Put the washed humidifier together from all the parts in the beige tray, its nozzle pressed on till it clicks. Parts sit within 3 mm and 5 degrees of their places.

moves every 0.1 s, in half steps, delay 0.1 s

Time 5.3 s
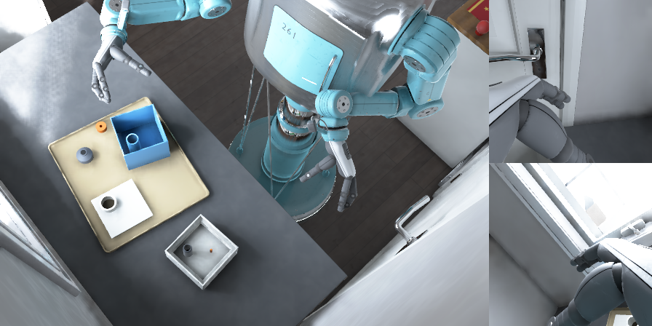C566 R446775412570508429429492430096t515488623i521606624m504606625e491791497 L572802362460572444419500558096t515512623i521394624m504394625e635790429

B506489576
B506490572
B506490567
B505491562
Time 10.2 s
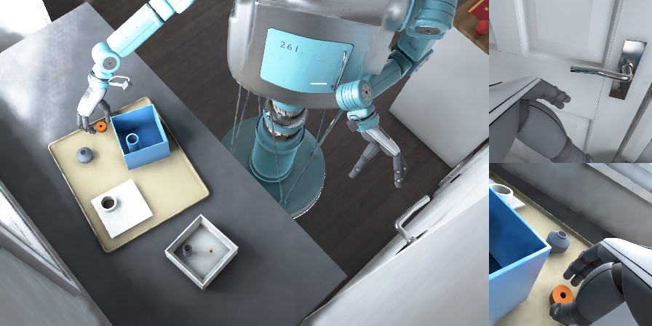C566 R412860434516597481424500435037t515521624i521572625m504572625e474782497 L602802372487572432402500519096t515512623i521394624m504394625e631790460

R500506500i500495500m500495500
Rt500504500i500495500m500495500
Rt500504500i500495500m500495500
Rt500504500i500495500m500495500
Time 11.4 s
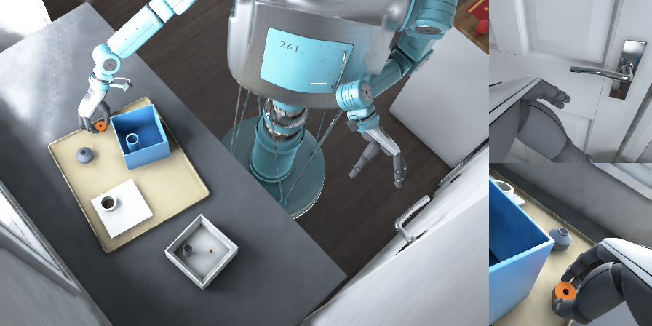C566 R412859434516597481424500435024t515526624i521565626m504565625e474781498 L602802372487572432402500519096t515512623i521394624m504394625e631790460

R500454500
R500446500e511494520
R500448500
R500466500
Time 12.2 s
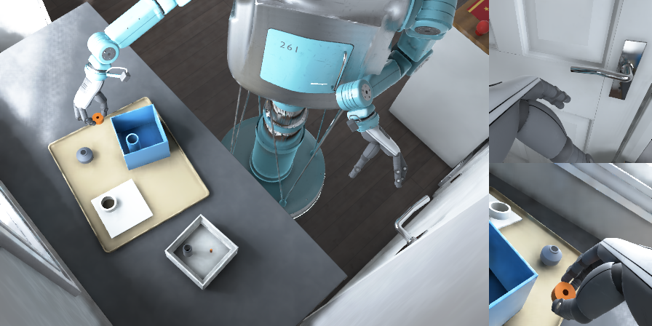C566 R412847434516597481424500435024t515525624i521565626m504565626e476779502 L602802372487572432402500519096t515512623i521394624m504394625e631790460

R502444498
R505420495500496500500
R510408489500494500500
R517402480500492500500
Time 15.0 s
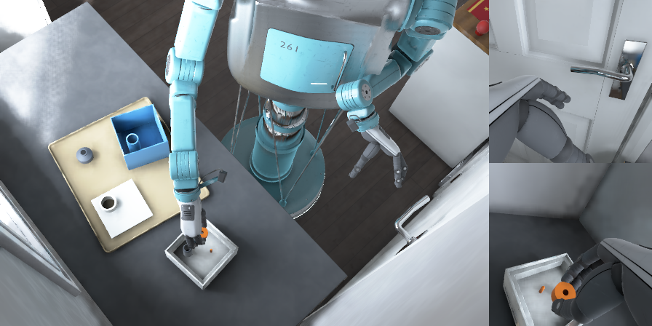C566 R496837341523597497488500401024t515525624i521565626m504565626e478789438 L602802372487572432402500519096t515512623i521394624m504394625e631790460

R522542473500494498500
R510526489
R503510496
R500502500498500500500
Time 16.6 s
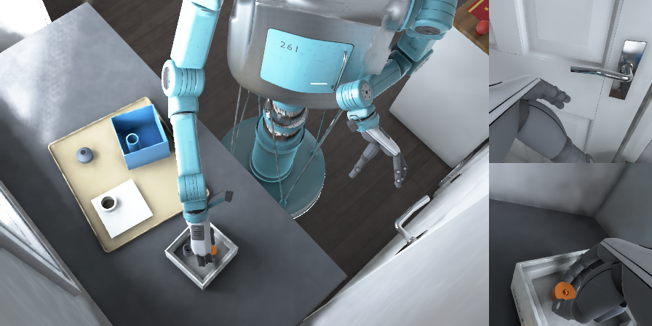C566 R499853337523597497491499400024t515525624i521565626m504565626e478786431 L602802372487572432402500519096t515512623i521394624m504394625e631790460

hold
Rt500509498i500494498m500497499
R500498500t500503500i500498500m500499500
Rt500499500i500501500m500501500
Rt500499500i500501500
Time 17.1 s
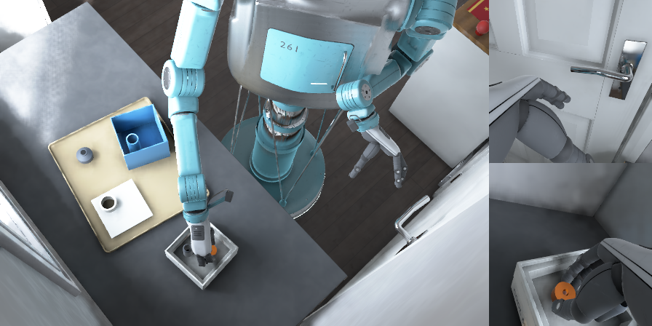C566 R499853337523597497491499400026t515524625i521566626m504565626e478786431 L602802372487572432402500519096t515512623i521394624m504394625e631790460

R500498500t500498500i500502500m500502500
R500494500t500498500i500503500m500503500
R500480500t500495500i500507500m500507500
R498462502t500490500i500511500m500512500
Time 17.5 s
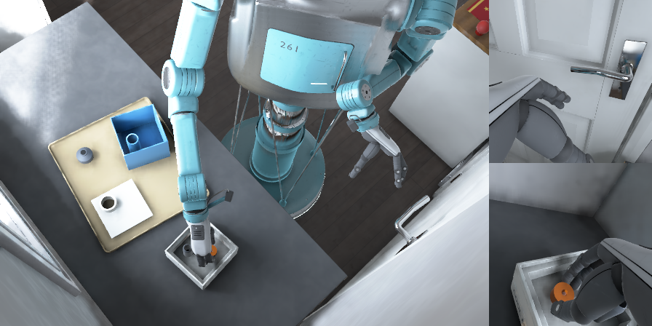C566 R499851337523597497491499400033t515522625i521569626m504569626e478786431 L602802372487572432402500519096t515512623i521394624m504394625e631790460

R493444507502492502500t500486500i500515500m500515500
R487438516501480506500t500484500i500517500m500517500
R477448529501470508500t500485499i500516499m500516499
R470464540501466510500t500491499i500510499
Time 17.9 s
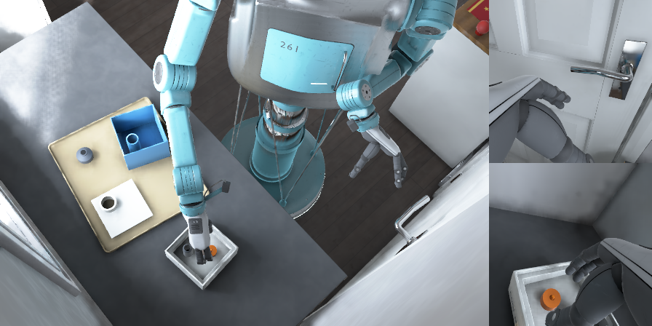C566 R496839340519598500503500400069t515505625i521589626m504588626e470784435 L602802372487572432402500519096t515512623i521394624m504394625e631790460

R465476543499464510500
R463484545499464510500i500501500
R463488545499464510500
R463490545499464510500
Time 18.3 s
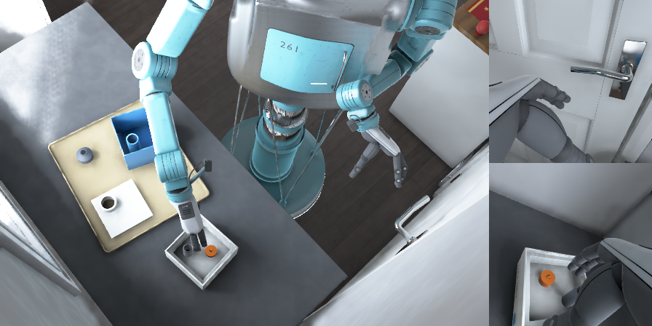C566 R488835350511599503529500404078t515501624i521593625m504594625e457780441 L602802372487572432402500519096t515512623i521394624m504394625e631790460

R463492545497462510500
R463494547497462508500
R463496547495464507500
R463496547495464507500
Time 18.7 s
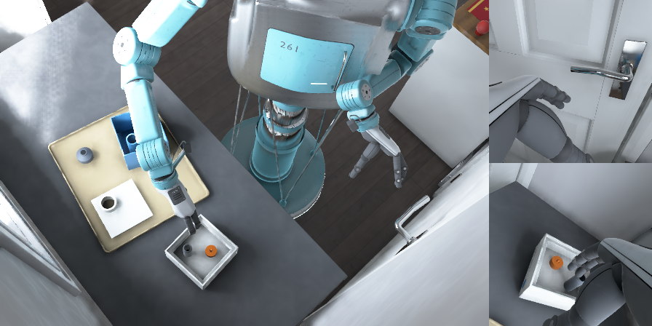C566 R480834360503600502554500416078t515500624i521593625m504594625e447774447 L602802372487572432402500519096t515512623i521394624m504394625e631790460

R463496547495464509500
R463496547495464509500
R463496547493464507500
R463494547493464505500
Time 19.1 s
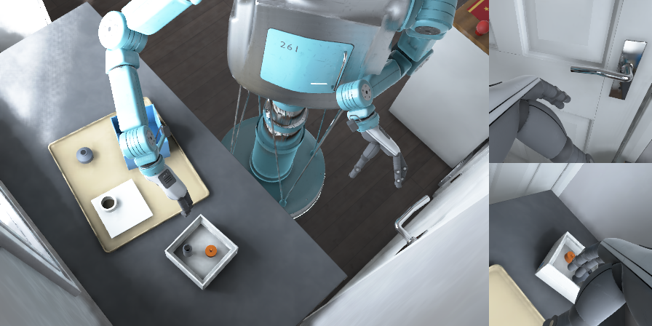C566 R472833370497600497574500433078t515500624i521593625m504594625e439768454 L602802372487572432402500519096t515512623i521394624m504394625e631790460

R463494547491464505500
R463496547491462507500
R461496547491462507500
R461496547491464505500
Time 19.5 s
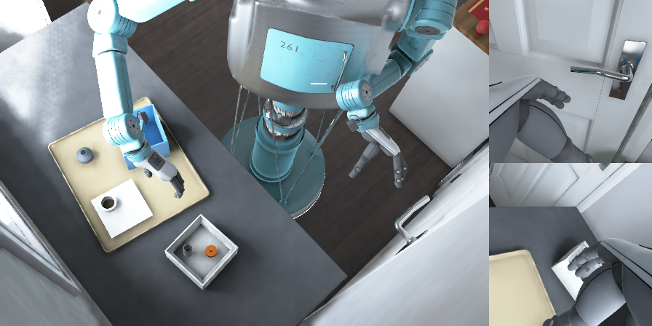C566 R464832380495599489590500456078t515500624i521593625m504594625e434762460 L602802373487572432402500519096t515512623i521394624m504394625e631790460

R461496547491464503500
R460496549491464503500
R460496549490464502500
R461496547490462502500
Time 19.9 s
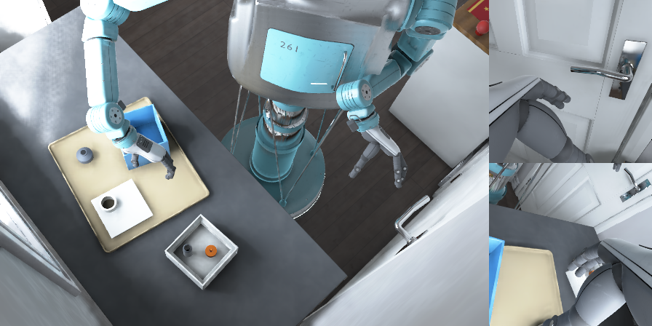C566 R455831390497598481598500481078t515500624i521593625m504594625e431756466 L602802372487572432402500519096t515512623i521394624m504394625e631790460

R461496547490462502500
R460496549490464501500
R460496549490464501500
R461496547490462501500
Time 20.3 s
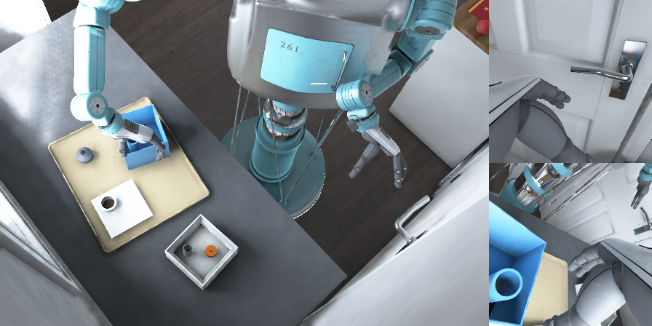C566 R447829400502596473600500508078t515500624i521593625m504594625e428750470 L602802373487572432402500519096t515512623i521394624m504394625e631790460

R459498546490462499500
R461498545490464497500
R466504539492470499500
R475512531494478499500
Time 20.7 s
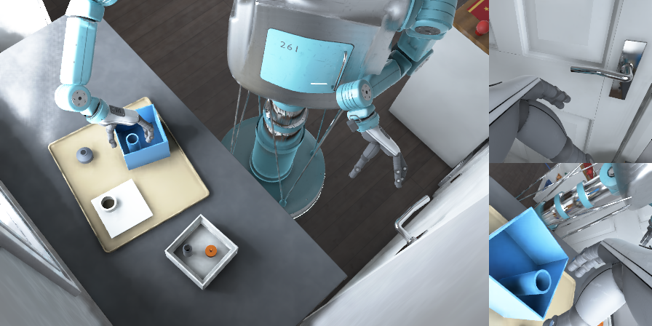C566 R440829410511594467594500533078t515500624i521593625m504594625e427747472 L602802373487572432402500519096t515512623i521394624m504394625e631790460

R485510516496488499500
R495504505
R500500500502498500500
hold
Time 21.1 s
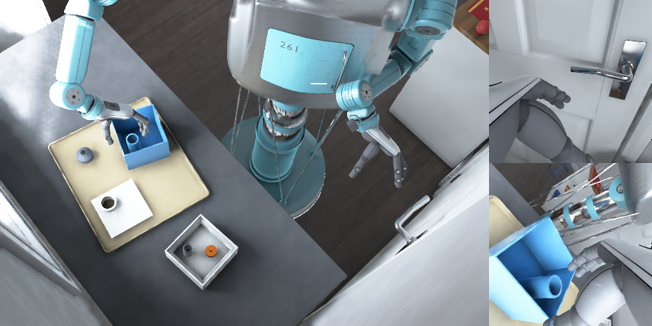C566 R438830412514593467592500539078t515500624i521593625m504594625e427748472 L602802373487572432402500519096t515512623i521394624m504394625e631790460

hold
R500532502t500505500i500497500m501497500
R500558502500502500500t500507500i500494500m501495500
R502558500t500507500m500495500
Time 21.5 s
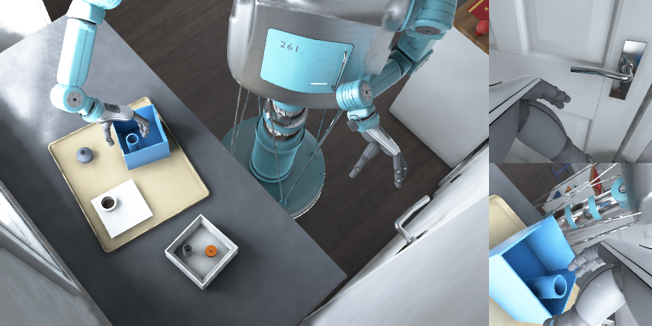C566 R438836412514593467592500538072t515504624i521590625m504591625e430753471 L602802373487572432402500519096t515512623i521394624m504394625e631790460

R500540500t500506500i500494500m500495500
R500520500t500506500i500494500m500495500
Rt500506500i500494500m500495500
Rt500505500i500495500m500495500
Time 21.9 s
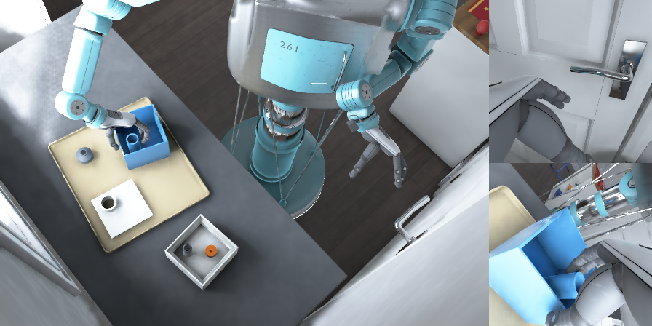C566 R438842412514593467593500538058t515511624i521583625m504585625e432757469 L602802373487572432402500519096t515512623i521394624m504394625e631790460

Rt500504500i500495500m500495500
Rt500499500i500495500m500495500
Ri500500501m500495500
Ri500501500m500495500
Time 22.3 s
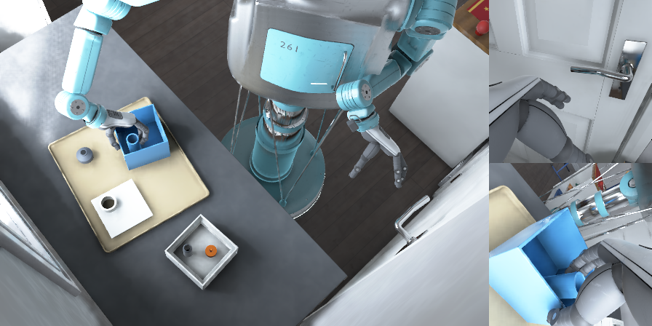C566 R438842412514593467592500538053t515511624i521580626m504579625e432757469 L602802373487572432402500519096t515512623i521394624m504394625e631790460

Rm500495500
Rt501516499i500490498m500496499
Rt502532494i499479496m500492498
Rt504543487i499473493m500488496
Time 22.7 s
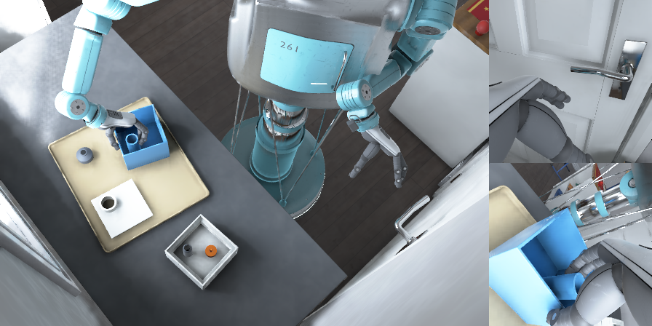C566 R438842412514593467593500538049t515513624i521578625m504578625e432757469 L602802372487572432402500519096t515512623i521394624m504394625e631790460

Rt504541488m500486496
R500492500t504542487i499472493m501484496
R500480500
R500458500
R502438500e476446515
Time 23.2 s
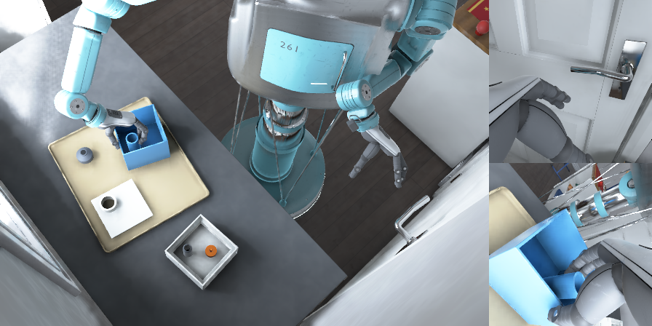C566 R438839412513593467592500538048t515515624i521578625m504577625e430754471 L602802372487572432402500519096t515512623i521394624m504394625e631790460

R500428500e472434512
R500428500
R500454500
R500482500
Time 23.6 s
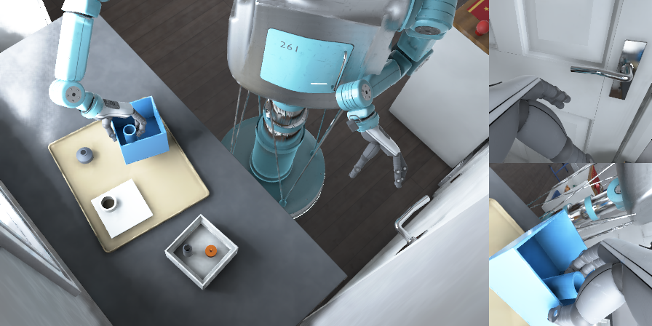C566 R438825412513593467593501538048t515514624i521577625m504577625e425742473 L602802372487572432402500519096t515512623i521394624m504394625e631790460

hold
hold
R515494478500510500500
R529488454502520500500
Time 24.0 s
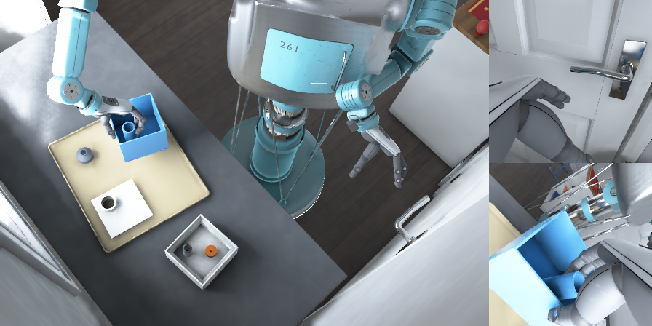C566 R438824412513593467593500537048t515514624i521577625m504577625e425742473 L602802372487572432402500519096t515512623i521394624m504394625e631790460

R542484433502528500500
R550482423502534500500
R553480417502536498500
R553480415502536498500
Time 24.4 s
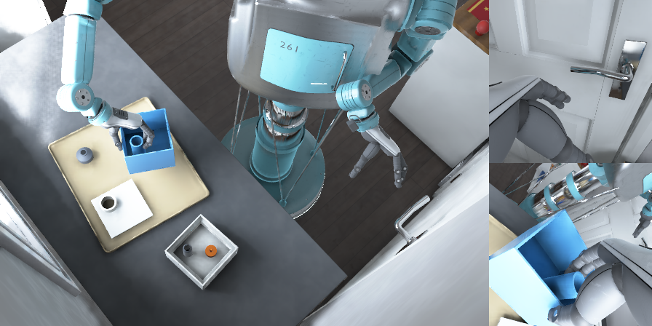C566 R447821397505594466599501516048t515514624i521577625m504577625e427748469 L602802372487572432402500519096t515512623i521394624m504394625e631790460

R553478413502538498500
R555478413502538498500
R555480415502538498500
R555480415502538498500
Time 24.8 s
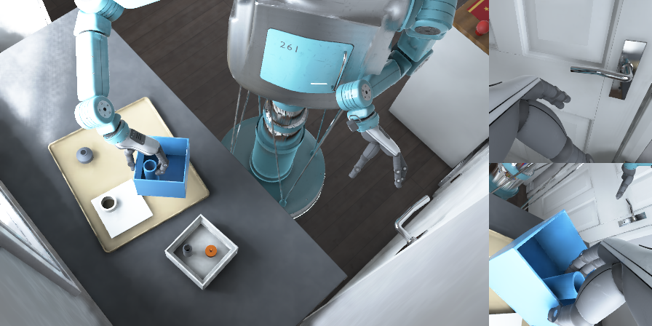C566 R458817378496595468599500489048t515514624i521577625m504577625e430756460 L602802372487572432402500519096t515512623i521394624m504394625e631790460

R553478415502538498500
R553478413502538498500
R553480413502538498500
R553484413502538498500
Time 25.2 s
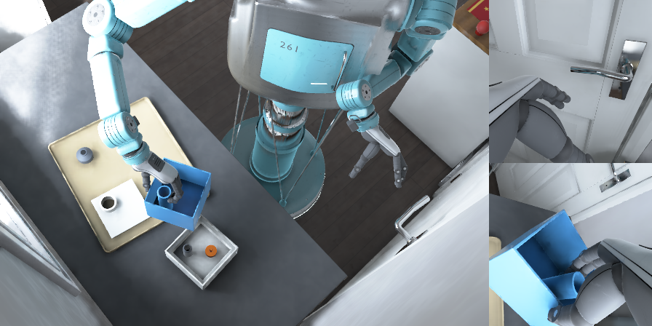C566 R469813359488595472593500462048t515514624i521577625m504577625e437763446 L602802372487572432402500519096t515512623i521394624m504394625e631790460

R553492415503538496500
R550500421503536496500
R539516439500528498500
R526526461500520498500
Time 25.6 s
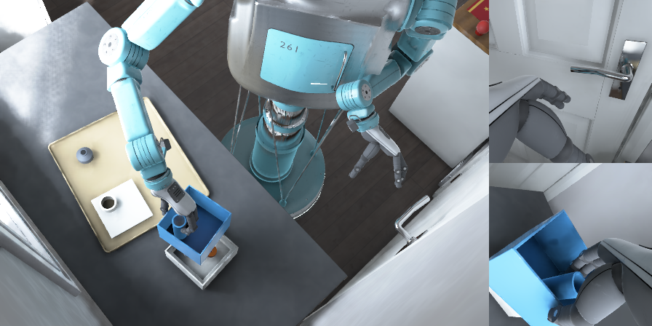C566 R479812342483596477579500439048t515515624i521577625m504577625e447768432 L602802372487572432402500519096t515512623i521394624m504394625e631790460

R511522483
R503508496500504500500
hold
hold
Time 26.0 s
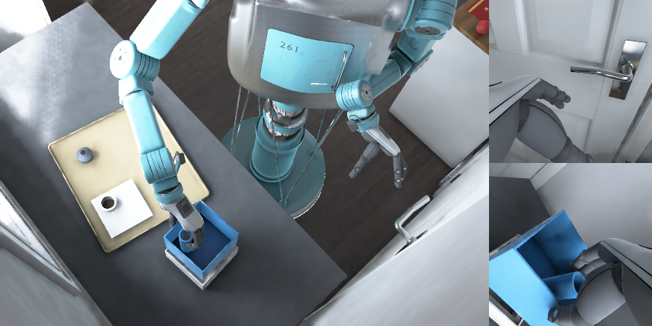C566 R481816338481596479575500434048t515514624i521577625m504577625e450770431 L602802372487572432402500519096t515512623i521394624m504394625e631790460

hold
R498498500
R496504499499500496500
R492514499498500488500
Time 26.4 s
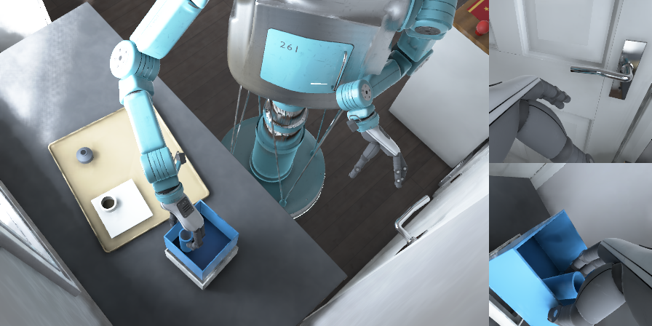C566 R481816338481596479575500434048t515514624i521577625m504577625e450770431 L602802372487572432402500519096t515512623i521394624m504394625e631790460

R492522501498500486500
R496526501
R502526500
R502524500
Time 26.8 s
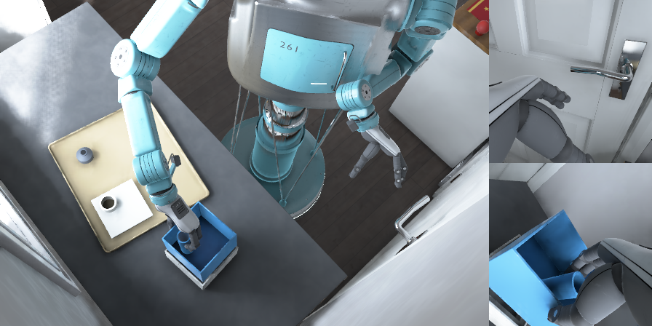C566 R480821338488597478575494434048t515514624i521577625m504577625e451772432 L602802372487572432402500519096t515512623i521394624m504394625e631790460

R500520500
R500516500
R498510500
R492506499
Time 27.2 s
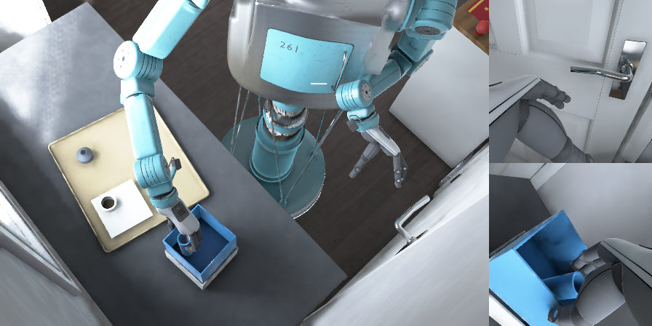C566 R480825338488597478575494434048t515514624i521577625m504577625e452772432 L602802372487572432402500519096t515512623i521394624m504394625e631790460

R490502499500500500500
R494502499
R502506500499500504500
R508508501499500506500
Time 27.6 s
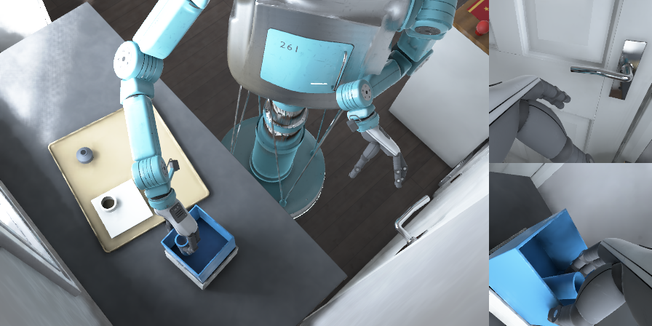C566 R479826338487597478575495434048t515514624i521577625m504577625e452773432 L602802372487572432402500519096t515512623i521394624m504394625e631790460

R510506501499500508500
R510504501499500508500
R510504501499500506500
hold
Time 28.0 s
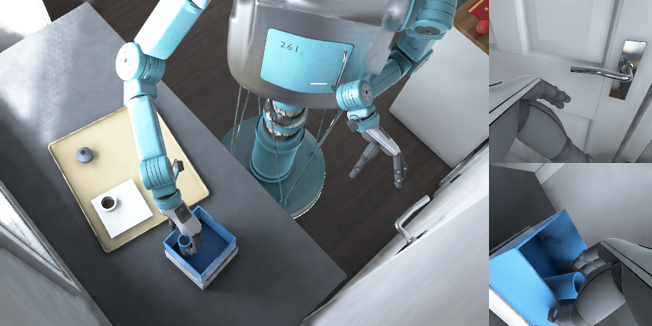C566 R481828338482596477575499434048t515514624i521577625m504577625e453773432 L602802373487572432402500519096t515512623i521394624m504394625e631790460

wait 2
Rt502522496i499486498m500492498
Rt500499500i500499500m500499500
Ri500501500m500501500
Rt500499500i500501500m500502500
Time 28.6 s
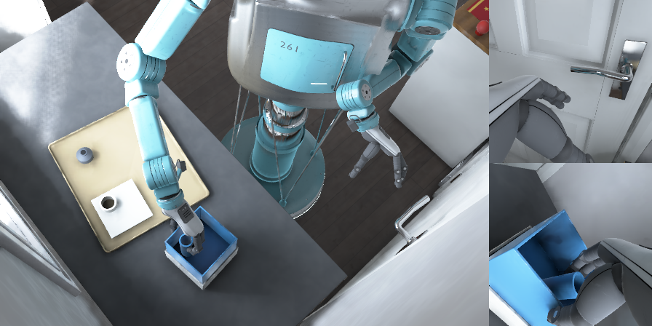C566 R481828338481596477575499434052t515512624i521579626m504578626e453773432 L602802372487572432402500519096t515512623i521394624m504394625e631790460

Rt500499500i500502500m500502500
R500496500t500499500i500503500m500503500
R500480500t500493500i500509500m500508500
R498460502t500492500i500510500m500510500
R493436503t500494500i500506500m500507500
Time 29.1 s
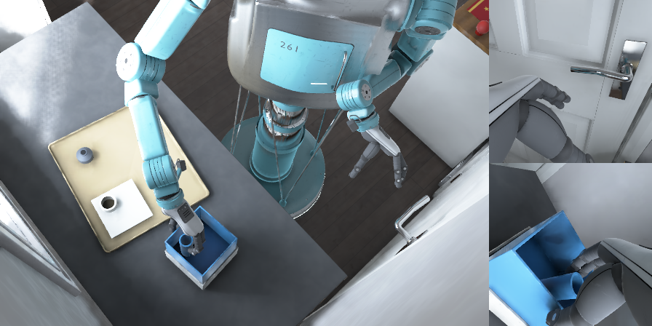C566 R481825338481596477575499434062t515508625i522585626m504584626e452772432 L602802372487572432402500519096t515512623i521394624m504394625e631790460

R485424508500502502500t500498500
R458444526497502504500
R431478544495500505500
R416516550495500505500
